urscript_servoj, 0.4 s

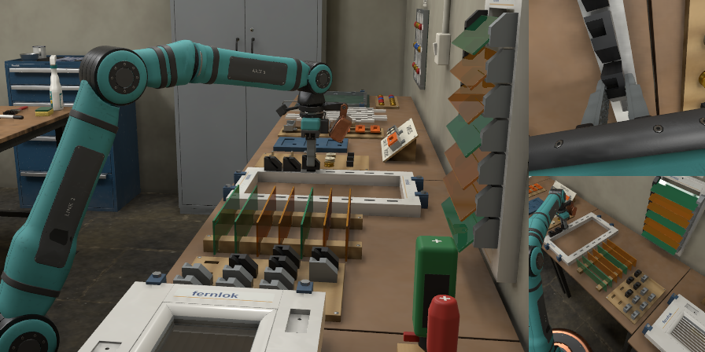R joints -26 20 79 0 81 44, 779 356 60, 0 0 -100, 30 95 0, 21. Base. Camera 392 -1343 483, 14 96 -26, 99 -15 -1
servoj([-0.4596, 0.3551, 1.3764, 0.0035, 1.4055, 0.7606])
rq_move(207)
set_base([0.000, 0.000, 0.0000])

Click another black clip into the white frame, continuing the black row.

servoj([-0.4596, 0.3616, 1.3999, 0.0014, 1.3793, 0.7606])
rq_move(255)
set_base([0.000, 0.000, -0.0001])
